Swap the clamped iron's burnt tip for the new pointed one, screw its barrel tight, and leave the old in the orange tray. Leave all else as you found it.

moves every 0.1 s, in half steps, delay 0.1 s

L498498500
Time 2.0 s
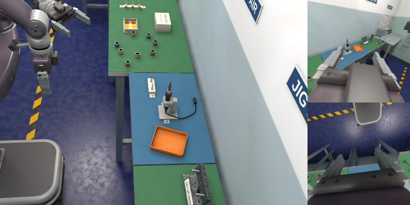C547 R427697457500600500489500599094e373598449 L444689527577506437436510423094e388617558

R498494500 L500492500
R498478500e498482500 L500480500e500482500
R498462498e500464500 L498464498e502466500
R498454498e500454500 L498454500e500454500
R498454500e500456500 L498454500e498454498
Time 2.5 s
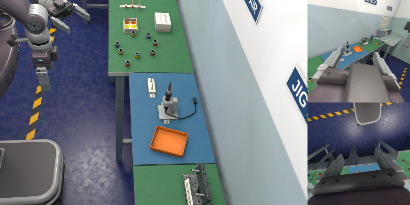C547 R427691457500600500489500599094e372594449 L444683527577506437436510423094e388613558

R500460500e504458499 L498460500e504460501
R500474500e506468501 L498474498e507474503
L500490500
hold
hold
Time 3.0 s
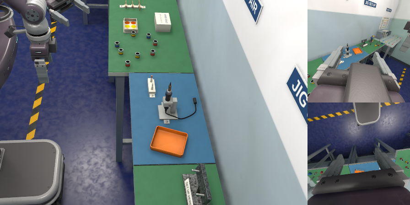C547 R427684457500600500489500599094e373585450 L444677527577506437436510423094e389605559

hold
hold
B502500500
B510498500
R500500500 B522496500
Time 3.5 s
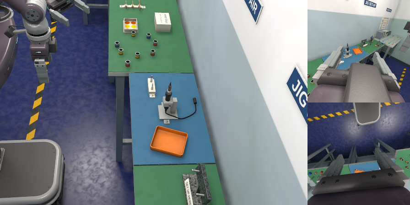C547 R427684457500600500489500599094e373585450 L444676527577506437436510423094e389605559

B534494500
B544492500
B553490500
B559489500
B563488500
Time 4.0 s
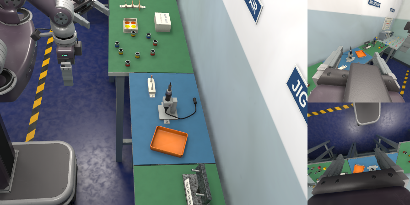C547 R450684456500600500489500599094e393586448 L467677525577506437436510423094e408605557

B564488500
B564488499
B561489499
B555490500
B546492500
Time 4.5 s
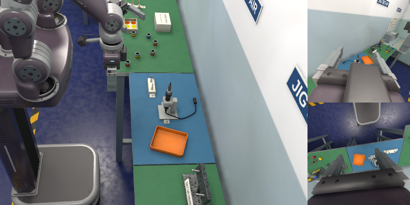C547 R485685453500600500489500599094e427585445 L502677522577507437436510424094e442605554

B537493500
B526495500
B514497500
hold
hold
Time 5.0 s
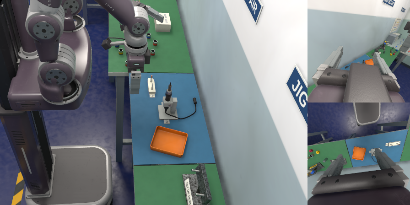C547 R500685451500600500489500599094e444585444 L517677521577507437436510424094e460605553

hold
hold
hold
hold
hold
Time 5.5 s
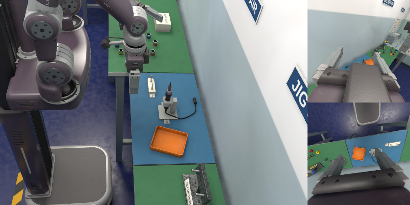C547 R499684452500600500489500599094e444585444 L516677521577506437436510424094e460605553

hold
R500500502500504500500
R507504507500510500497
R516508512500520500500
R523510517500528500497
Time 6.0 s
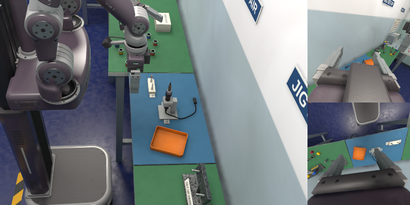C547 R500685453500600500495500600091e446586444 L516677521577506437436510424094e460605553

R527512520500534500500
R528514524500536500500
R528514524500536498500
R530514524502538498495
R530514524502538498500
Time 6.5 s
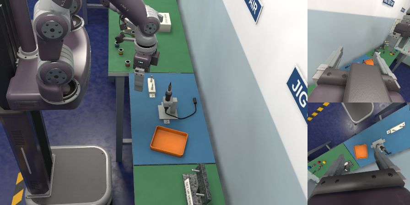C547 R508689459500600499527501596083e455587447 L516677521577506437436510424094e460605553

R530516524500538500497
R528516524500536500500
R527514522502536498500
R527514522502538498500
R530514524500538500495
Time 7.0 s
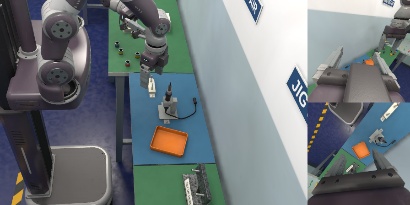C547 R516693465500600500558500581080e465590450 L516677521577506437436510424094e460605553

R530514524500538500500
R530514524500536498497
R527514522502536498500
R527514522502538498500
R530514524500538498500
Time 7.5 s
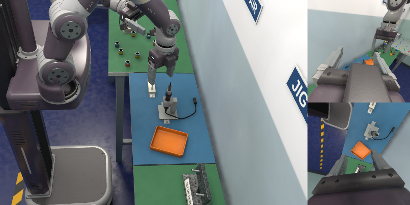C547 R524698472500600500583500556072e474594455 L516677521577506437436510424094e460605553

R530514524500536498495
R527514522500536500500
R527514522502536500500
R525512521502534498500
R523510519500532498497
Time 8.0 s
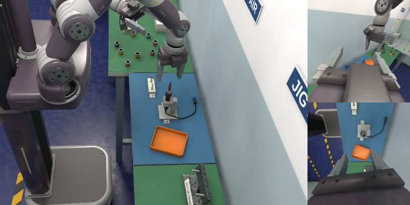C547 R533702478500600500597500524067e482600459 L516677521577506437436510424094e460605553

R516508514500524498500
R509504509500514500500
R503502504502506500500
hold
hold
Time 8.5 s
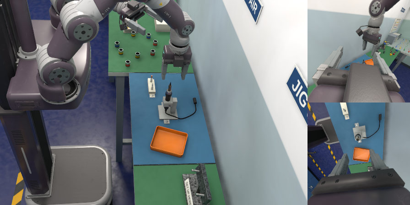C547 R536704481500600500600500508064e486603461 L516677521577506437436510424094e460605553

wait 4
R498496498
hold
hold
hold
R498500500500504500500
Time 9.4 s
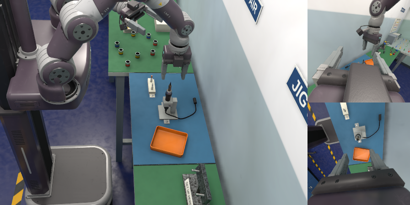C547 R536703481500600500600500509064e486603461 L516677521577506437436510424094e460605553

R496502503500510500497
R497506507500520500500
R497510510500528500500
R498512514500534500500
R498512514500538498495
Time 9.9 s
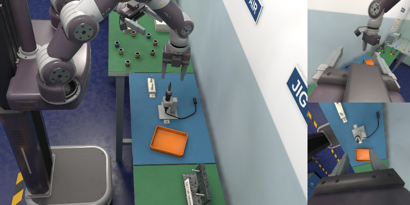C547 R536705483500600500600500492061e487604462 L516677521577506437436510424094e460605553

R498512514500538498500
R498512514500538500497
R498514512500538500500
R497516510500536500497
R497524510500530500500
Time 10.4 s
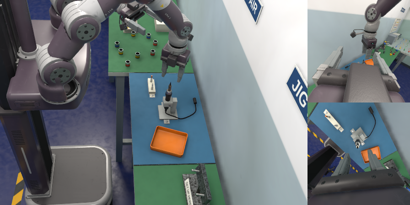C547 R536709487500600500590500457050e488606465 L516677521577506437436510424094e460605553

R497534510500522500496
R499552506500512498500
R498564502
R498556500502500500500
R498538498
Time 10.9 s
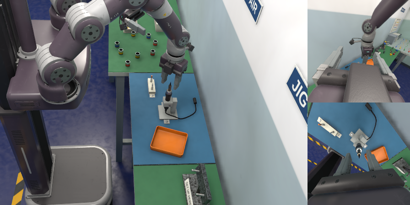C547 R536722489500600499583500445046e493613469 L516677521577506437436510424094e460605553

R498518498
R498504498500500498497
R498498498500500498497
hold
hold
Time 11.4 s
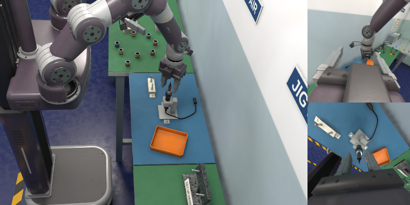C547 R536726489500600500583499445043e495616470 L516677521577506437436510424094e460605553

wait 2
R498504498500500500497
R498510498500500500491
R498514498
R497514496500500500496
R499512496
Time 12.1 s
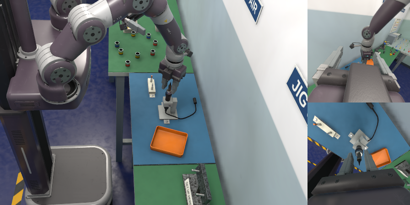C547 R536728489500600500583500445034e496617470 L516677521577506437436510424094e460605553

R500510498
R500506498
hold
hold
R498498500500500500495
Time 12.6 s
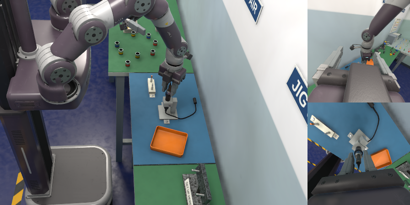C547 R536731489500600500583500445030e497619470 L516677521577506437436510424094e460605553

hold
hold
R498498498
R498498498500496500475
R498498498500472500500
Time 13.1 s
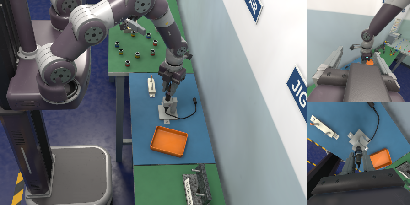C547 R536731489500600499583500445025e497619470 L516677521577506437436510424094e460605553

R498498498500444500500
R498498498500416500500
R498498498500396500500
R496498499500388502500
R496498499500388502500
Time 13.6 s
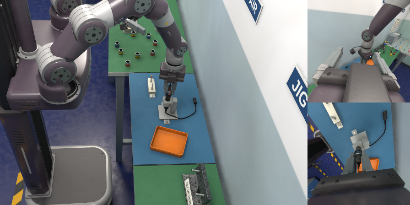C547 R536731489501600499600499500020e497619470 L516677521577506437436510424094e460605553

R496498499500388502500
R496498499500388502500
R494498499500388502500
R494498499500386502500
R494498499498388502500
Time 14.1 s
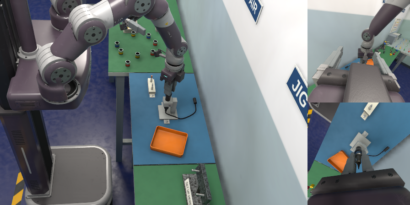C547 R537731489501600500551499586020e497619470 L516677521577506437436510424094e460605553

R493498497498388502500
R493498497498388502500
R493498497498388502500
R493498497498388502500
R493498495498388500500
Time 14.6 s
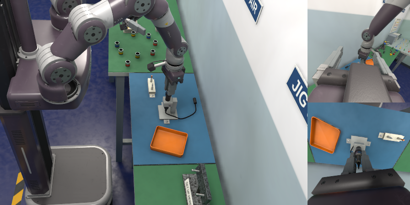C547 R537731489501600501451500587020e497619470 L516677521577506437436510424094e460605553

R493498495498388500500
R495498495498388500500
R495498495498388500500
R495498495498388500500
R495498495498388500500
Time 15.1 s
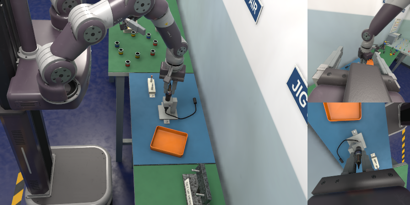C547 R536731489500600501400500501020e497619470 L516677522577506437436510424094e460605553

R497498494498388500500
R497498494498388500500
R497498494498388498500
R497498494500388498500
R497498496500390500500
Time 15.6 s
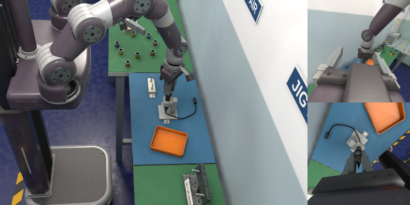C547 R536731489500600500448500414020e497619470 L516677522577506437436510424094e460605553

R497498496498406500500
R497498496500428500500
R497498496500460500500
R497498496500486500500
hold
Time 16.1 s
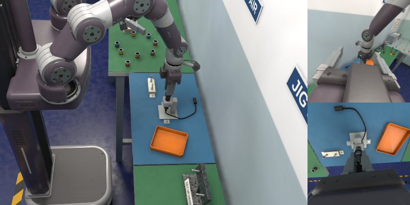C547 R536731489500600500520500402020e497619470 L516677521577506437436510424094e460605553

hold
R498498498500528500510 L496504499500498502500
R498498498500560500508 L494510501499494506494
R500498498500586500500 L492522503498488512500
R500498498500604500500 L490534503499486518492
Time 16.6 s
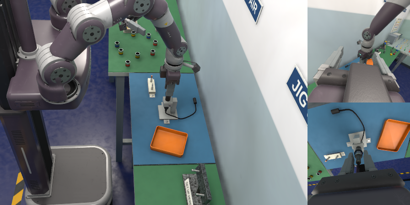C547 R536731489500600500501500400028e497619470 L516678522578508438438508422088e460605553

R498498498498610500500 L488546502499484522500
R498496498498612498500 L486554498500482526491
R500496500500612498500 L485564492504482530500
R500496500500612500500 L486572484508486531489
R500498498500612500500 L490578471510492531500
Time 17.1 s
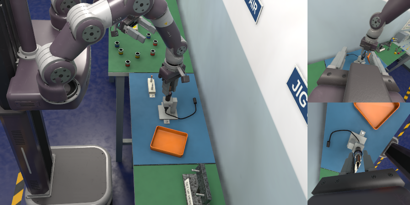C547 R536730489500600500416500446028e497619470 L513691522583525450450496414071e464607550

R498498498500612500500 L495584462514498528489
R498498498500612498500 L499584450518502526500
R498498498500612498500 L504576443519506520493
R498498498500612500500 L508566442516506514500
R498498500500612500500 L509554446514506510500
